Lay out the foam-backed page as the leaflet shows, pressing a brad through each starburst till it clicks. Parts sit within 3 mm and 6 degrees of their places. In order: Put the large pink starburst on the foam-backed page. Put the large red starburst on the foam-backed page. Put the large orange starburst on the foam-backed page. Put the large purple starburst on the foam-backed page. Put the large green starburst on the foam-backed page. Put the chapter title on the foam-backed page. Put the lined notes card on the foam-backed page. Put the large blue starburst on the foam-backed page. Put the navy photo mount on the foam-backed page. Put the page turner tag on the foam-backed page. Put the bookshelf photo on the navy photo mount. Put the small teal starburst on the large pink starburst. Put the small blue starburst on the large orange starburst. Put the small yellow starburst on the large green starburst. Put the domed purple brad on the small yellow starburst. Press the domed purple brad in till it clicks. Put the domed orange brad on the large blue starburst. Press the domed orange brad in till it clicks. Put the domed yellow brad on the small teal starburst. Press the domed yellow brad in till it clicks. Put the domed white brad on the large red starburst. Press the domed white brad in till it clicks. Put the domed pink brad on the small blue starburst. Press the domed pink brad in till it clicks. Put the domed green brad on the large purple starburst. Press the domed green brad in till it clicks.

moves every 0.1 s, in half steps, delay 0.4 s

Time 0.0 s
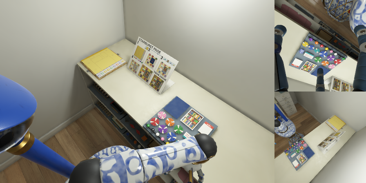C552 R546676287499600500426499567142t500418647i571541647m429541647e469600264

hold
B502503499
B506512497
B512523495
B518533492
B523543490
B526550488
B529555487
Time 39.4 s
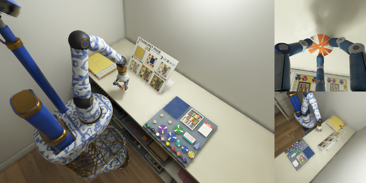C552 R469726444501600500457501590042t500473646i525515646m474515646e428604407

R417500576501490503500
R414500578502490501500
R415500576502488501500
R415500576501488503500
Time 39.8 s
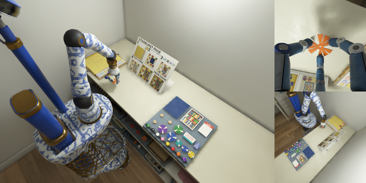C552 R453727458501600500450501587042t500473646i525515646m474515646e421605412

R415500576501488503500
R414500578502488501500e460530541
R417500576502488501500
R421502571502490501500
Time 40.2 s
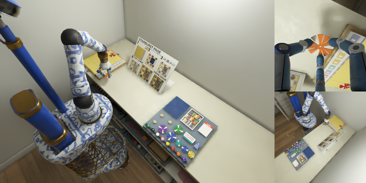C552 R433727476501600500443501582041t500473646i525515646m474515646e414609419

R431502562502492501500
R444500550501492503500
R462500535
R483500517502498501500
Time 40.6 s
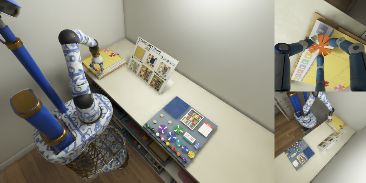C552 R417726490501600500436501577041t500473646i525515646m474515646e406615428

hold
R500498500
hold
R500502500
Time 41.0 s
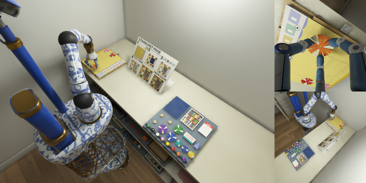C552 R403727502500600499432501573041t500473646i525515646m475515646e402621434

R505514498
R508526495
R506532496
R503530497
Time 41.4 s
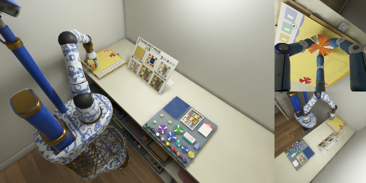C552 R401727504500600500432500573041t500473646i525515646m475515646e401621434

R503524499
R503518499
hold
R500502500
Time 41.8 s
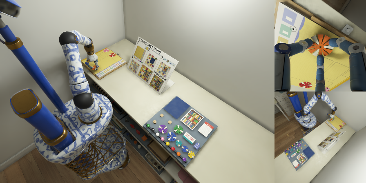C552 R402731503500600500431500573041t500473646i525515646m475515646e402622436

R500500500t500499500i499499499m501499499
Rt500493501i505502500m496502500
Rt500489501i508504500m492504500
Rt500489501i509505501m491505501
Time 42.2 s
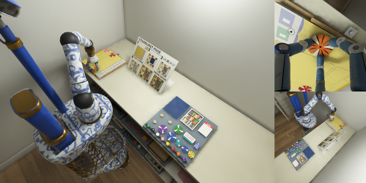C552 R403735503500600500432500573041t500473646i525515646m475515646e402624438

hold
Rm497502500
hold
hold
hold
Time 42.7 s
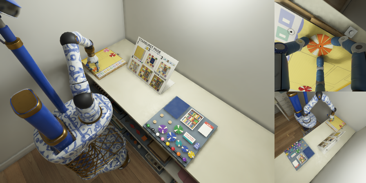C552 R403735503500600500432500573053t500465647i530517646m470517646e402624438

R500494500
R500488500
R500482500
R501476498m501500500
R510468491
R521464478499502502500t500497500i502501500m498501500
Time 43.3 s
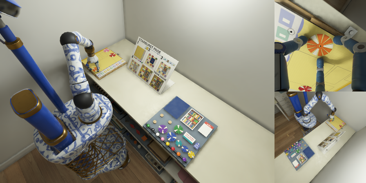C552 R403735503500600500432500573063t500461647i534520647m466520647e402624438

R545474452499508502500t500496500i503502500m497502500e515466463
R566488430500512500500
R574496418500514500500m498501500
R579498416498514499500
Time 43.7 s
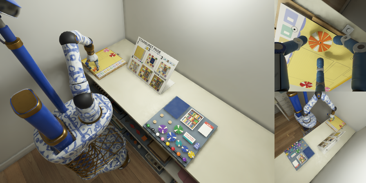C552 R403730502500600500432500573063t500461647i534520647m466520647e402621435

R579500416498514499500
R577500415498514499500
R577498415498514499500
R577498417498514499500
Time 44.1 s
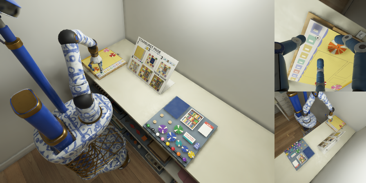C552 R415727489499600501437499578069t500457647i537521647m464521646e408613426

R579498416498516499500
R581500419498516499500e521486465
R582500419496514499500
R582500421497514497500
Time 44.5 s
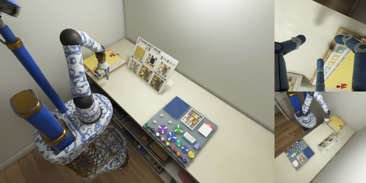C552 R432727471499600501446498584070t500457647i537521647m463521646e415607416

R586498422499514497500
R587498423498514499500
R585500424498514499500
R584500422498514499500
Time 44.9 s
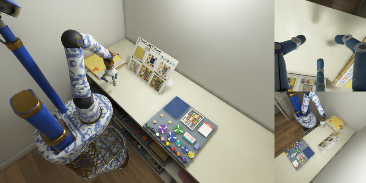C552 R449727454499600501455499589070t500457647i537521647m463521646e421603408

R581500419498514499500
R577500415498516499500
R574500412497516497500
R571500411497514497500e529506502
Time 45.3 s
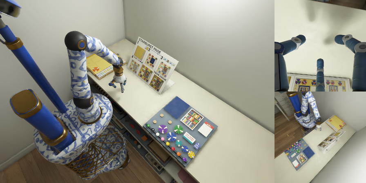C552 R467727438499600501465499594070t500457647i537521647m463521646e427602403

R573500411498514499500
R577500411498514499500
R579500412498514499500
R577500415498516499500
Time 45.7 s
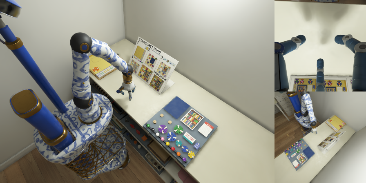C552 R483727420499600501475499597070t500457647i537521647m463521646e433603400

R579500416498516499500
R579500416499514497500e563528502
R579500416499514497500
R579500418499514497500
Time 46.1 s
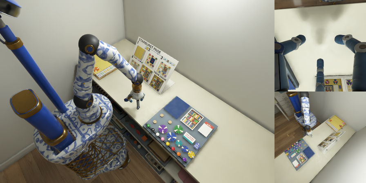C552 R498726401499600501485499599070t500457647i537521647m463521646e443605401

R579500418498516499500
R579500416498516499500
R573502422501514498500
R566502430501512498500
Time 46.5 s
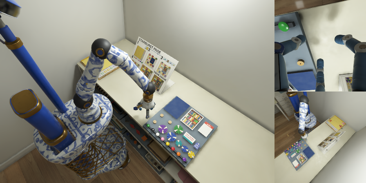C552 R515726383499600501496499600070t500457647i537521647m463521646e457611400

R551500446499508497500e540534483
R537498462499506497500
R518498481499504497500
hold
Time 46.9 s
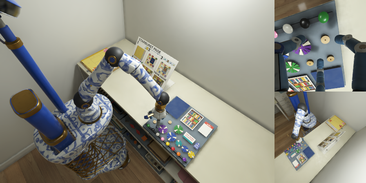C552 R530726368498600500506500600070t500457647i537521647m463521646e471619395

R500500500
hold
R500502500
R501516503
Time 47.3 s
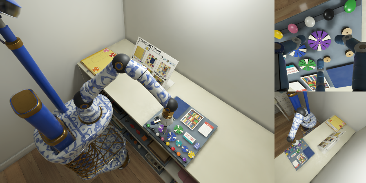C552 R539726357499600501511500599070t500457647i537521647m463521646e478625392

R501530503501502498500
R502532501
R500524500
R500514500
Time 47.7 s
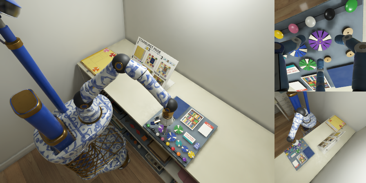C552 R539727357500600500511500599070t500457647i537521647m463521646e478625392

hold
hold
Rt500503500i497498500m502499500
Rt500509500i493496500m507496500
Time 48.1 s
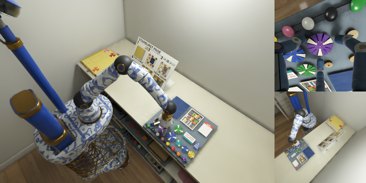C552 R540733357500600501512499599070t500457647i537521647m463521646e480627391

Rt500512500i489494500m510494500
Rt500513500i489494500m510494500
Rt500501500i497498500
R499500502t500503498i496497498m503498499
Rt500503498i495497497m503498498
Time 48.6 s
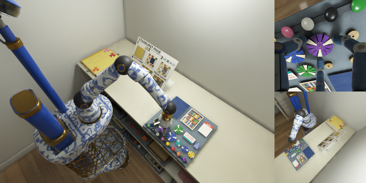C552 R540733357500600501512499599060t500462647i533519647m467519647e480627391

Rt500508498i492495497m505497498
hold
R500500500i495497499
hold
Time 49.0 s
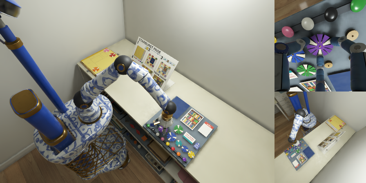C552 R540733357500600501512499599048t500467646i528516647m473516646e480627391

hold
R500496500
R500490500
R500482500
R499476502
R489474513500498500500
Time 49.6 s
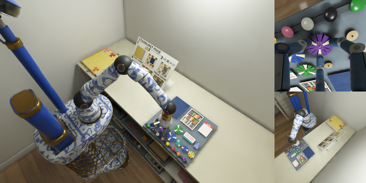C552 R540733357500600501512499599044t500471646i526515646m473515646e480627391

R473478528
R452486551500496500500
R435494568500494500500e445460535
R427498578500492500500
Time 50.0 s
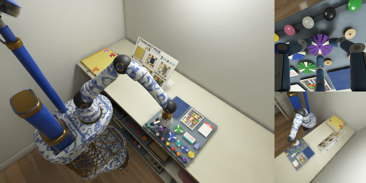C552 R540729358500600501512499599044t500471646i526515646m473515646e478626391

R424498581499494502500
R424498581499494502500
R424498581499494502500
R423500583499494502500
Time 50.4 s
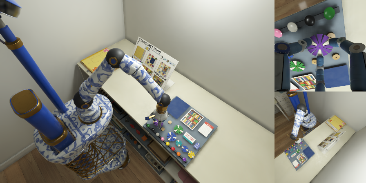C552 R530727367501600501509499600044t500471646i526515646m473515646e469618396

R424500581501494503500e438476514
R424500581502492501500
R426498582502492501500
R428498580499494502500
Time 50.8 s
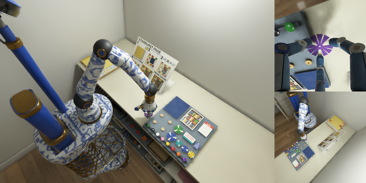C552 R514726384501600500505500600044t500471646i526515646m473515646e455610401

R430500583499494502500
R431500586501494503500
R433498584502494501500
R431500584502494501500
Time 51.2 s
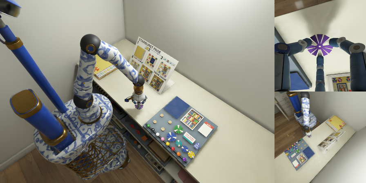C552 R498726402501600500500500600044t500471646i525515646m473515646e441605402

R431500584502494501500
R428500582501494503500e467500514
R423498578501492503500e467500516
R420500575e468500512
